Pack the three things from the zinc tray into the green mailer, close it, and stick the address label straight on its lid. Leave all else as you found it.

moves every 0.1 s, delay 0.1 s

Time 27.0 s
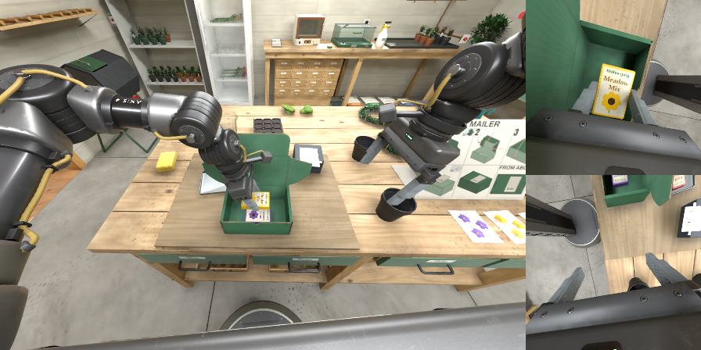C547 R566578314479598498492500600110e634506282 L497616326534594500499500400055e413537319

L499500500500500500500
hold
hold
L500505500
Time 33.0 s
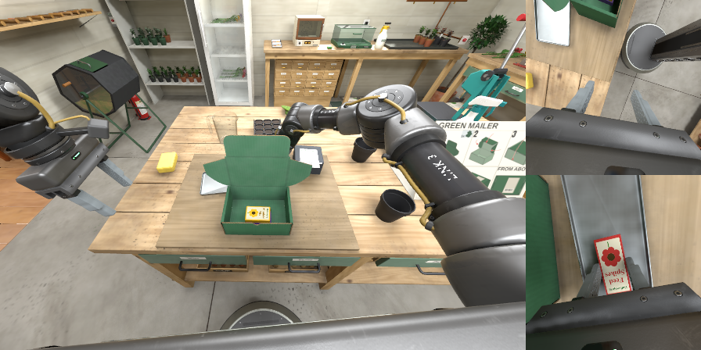C547 R507642376466594493482500598044e566550333 L425580303521598501507500400066e359512266

R507468498501501500500
R514457494e522465495
R526449488500501500500 L501499499
R536447483499502500500
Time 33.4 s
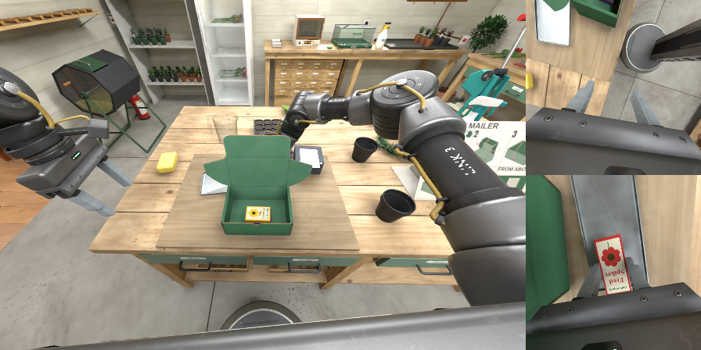C547 R509631375466594495483499599044e572541332 L425580303521598501507499400066e359512265

R542447481499503500500
R544447481
R544446481499502500500
R542448480499502500500e540464471
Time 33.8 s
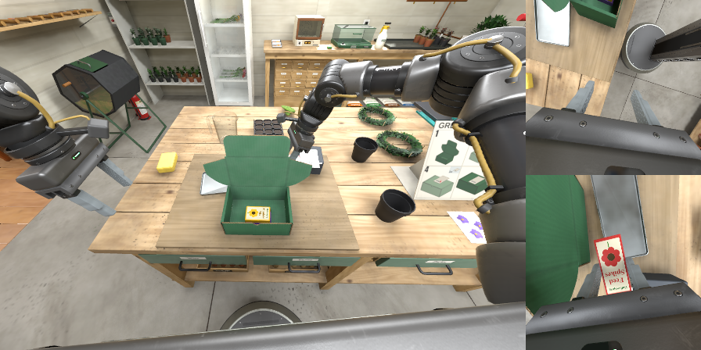C547 R525609368466594496486499599044e591526325 L425580303521598501507499400066e359512265

R536453477500503500500e536468470
R529459472e534475471
R517470463499502500500
R505482455499503500500
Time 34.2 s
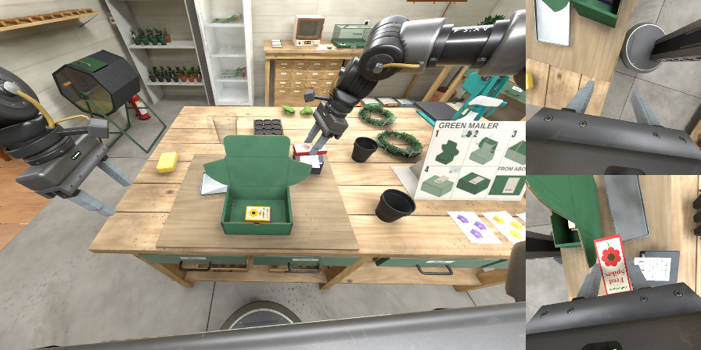C547 R540590358466594498490499599044e607513314 L425580303521598501507500400066e359512266

R491495446499503499500
R480504441499502500500e510498491
R473511443499502500500
R468516450499502500500
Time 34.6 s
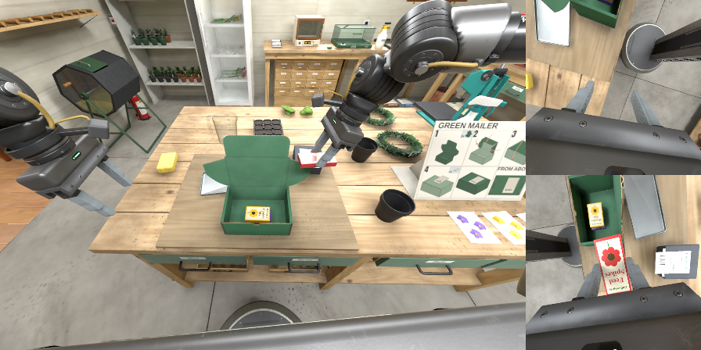C547 R538587338466594499494499600044e615511307 L425580303521598501507499400066e359512266

R462523464499502500500
R457530478499503501500
R452536494499503501500e451514532
R448540504e443519533
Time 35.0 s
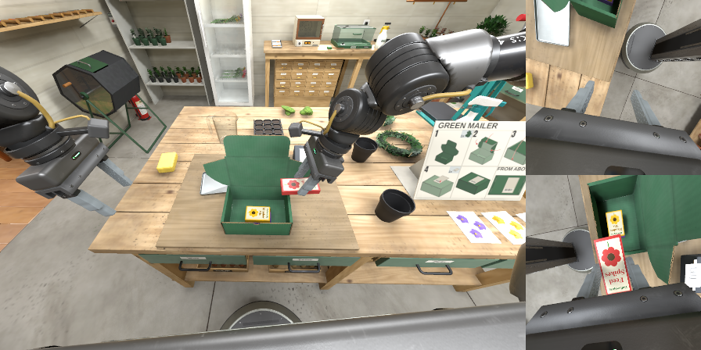C547 R523595322466594499497500600044e606513314 L425580303521598501507500400066e359512266

R448541510500502500500
R451539510500503500500
R462531508
R475520506501501501500
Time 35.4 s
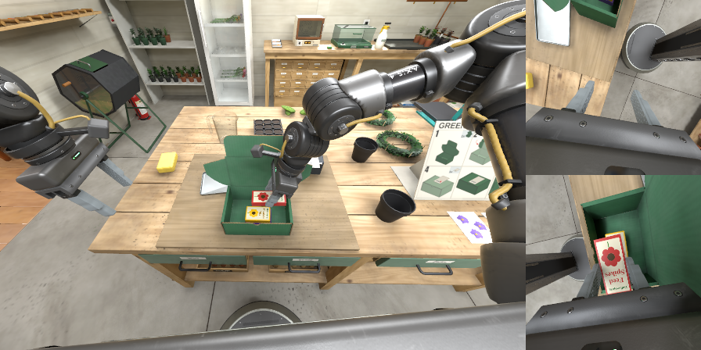C547 R503611325467594499500501600044e583522326 L425580303521598501507500400066e360512265

R488510503501501501500
R496503501
hold
hold
